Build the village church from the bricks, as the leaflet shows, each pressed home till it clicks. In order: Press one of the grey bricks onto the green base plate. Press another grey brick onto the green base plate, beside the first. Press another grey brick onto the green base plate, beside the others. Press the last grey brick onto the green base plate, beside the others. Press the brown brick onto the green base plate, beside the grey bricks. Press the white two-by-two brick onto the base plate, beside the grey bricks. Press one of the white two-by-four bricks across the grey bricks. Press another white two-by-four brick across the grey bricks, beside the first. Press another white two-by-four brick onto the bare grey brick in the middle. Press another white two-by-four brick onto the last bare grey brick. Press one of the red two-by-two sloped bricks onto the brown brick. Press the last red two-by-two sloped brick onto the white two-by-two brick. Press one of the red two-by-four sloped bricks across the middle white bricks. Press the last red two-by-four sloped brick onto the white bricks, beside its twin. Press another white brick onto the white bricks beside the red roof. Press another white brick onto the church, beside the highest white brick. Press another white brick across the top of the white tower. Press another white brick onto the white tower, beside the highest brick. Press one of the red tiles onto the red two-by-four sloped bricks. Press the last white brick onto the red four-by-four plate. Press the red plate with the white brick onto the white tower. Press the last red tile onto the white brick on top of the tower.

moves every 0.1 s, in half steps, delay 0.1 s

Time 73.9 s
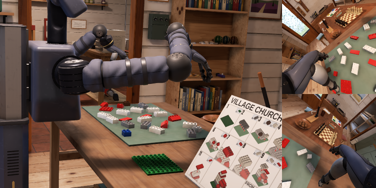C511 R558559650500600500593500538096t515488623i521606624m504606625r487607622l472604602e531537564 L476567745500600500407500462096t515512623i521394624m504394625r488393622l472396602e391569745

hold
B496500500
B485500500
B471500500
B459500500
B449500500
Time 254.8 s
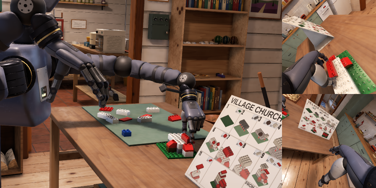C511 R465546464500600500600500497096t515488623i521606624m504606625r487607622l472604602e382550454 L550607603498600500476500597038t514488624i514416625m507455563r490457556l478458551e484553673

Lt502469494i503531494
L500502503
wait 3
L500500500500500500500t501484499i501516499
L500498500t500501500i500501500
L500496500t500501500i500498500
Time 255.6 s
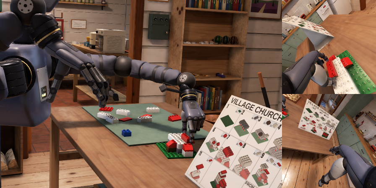C511 R465546464500600500600500497096t515488623i521606624m504606625r487607622l472604602e382550454 L550607603498600500476500597038t514489624i515416625m507455563r490457556l478458551e484553673

L500494500t500502500i500497500
L500486500t500503500i500496500
L500478500t500509499i500493500m500501503r500501502l500501501
L504474501501500498500t500508500i500495500m500501507r500502506l501502505
L509474502t500505500i500498500m500502507r500501504l500501503e501482498
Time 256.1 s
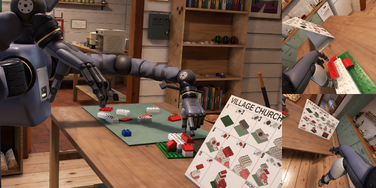C511 R465546464500600500600500497096t515488623i521606624m504606625r487607622l472604602e382550454 L550604603498600500476500597048t514496624i515409625m507456564r490458556l478458551e484551673

L507484500500500497500i500501500m500501507r501502504l501502505e500486497
L502494501t501499500m499500505r500501505l500500503
hold
Lr500499503l500500502
Lm500500501r500500501
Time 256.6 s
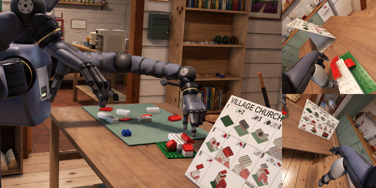C511 R465546464500600500600500497096t515488623i521606624m504606625r487607622l472604602e382550454 L551601604500600500476500597050t515498624i515409625m506457573r490460565l478460558e484549673

Lt516491501i501491498m500500506r500500502
Lt543468495i504475493m499490531r500503515l501501505
L500500500t556442479i507464485m497447551r497478547l497494530
Lt540425461i509461477m498403531r493426550l487458545
Lt499424452i508473480m500401497r492394515l478425526
Lt483449466r495415487l483425499
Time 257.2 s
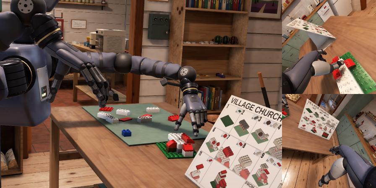C511 R465546464500600500600500497096t515488623i521606624m504606625r487607622l472604602e382550454 L551601604500600500476500597040t574447607i521373612m503410626r487441612l476454588e484549673

Lt483476483i502495496m501486491r500469486l494463490
Lt495497499i498506506m500507506r501497497l500489493
Lt498515511i491536525m499545520r501524514l501507505
Lt491529514i490569528m500587501r504572509l507538511
Lt478541509i494577518m502592464r506594475l516571492
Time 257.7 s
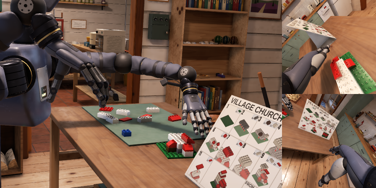C511 R465546464500600500600500497096t515488623i521606624m504606625r487607622l472604602e382550454 L551601604500600500476500597019t558400578i523368609m504365617r483366608l459386593e484549673

Lt468543496i499559503m502560454r506571453l516566468
Lt475532495i501528497r503530455l518535457
Lt485517494i500509498m501503490l508506472
Lt493507497i500504499m500501494r500501493l501501490
Li500504499m500500495r500499496l501500497
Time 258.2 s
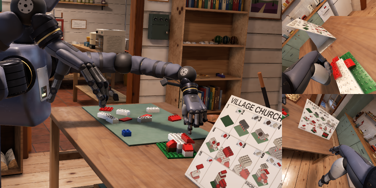C511 R465546464500600500600500497096t515488623i521606624m504606625r487607622l472604602e382550454 L551601604500600500476500597000t524453582i517447626m506457579r490461570l477461561e484549673

L500506500i500504499r500499497l500500499
L500512500t498502499l500500499
L500516500t499501499i500502499
L500516500
L500518500
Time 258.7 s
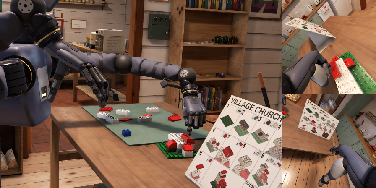C511 R465546464500600500600500497096t515488623i521606624m504606625r487607622l472604602e382550454 L551604604500600500476500597000t521456580i517452624m506457575r490460566l478461560e484550673

L499524502i500501500
L498532503i500499501
L499536504i500499500
L498538506i499496502
L498534506i499497501
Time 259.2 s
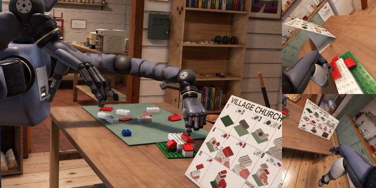C511 R464546463500600500600500497096t515488623i521606624m504606625r487607622l472604602e381550455 L552604603501600499476502597000t521456580i518457623m506457575r490460566l478461560e484552673

L498520506
L497504508i499493503
L497496508i499492503
L498490503
Li499495501
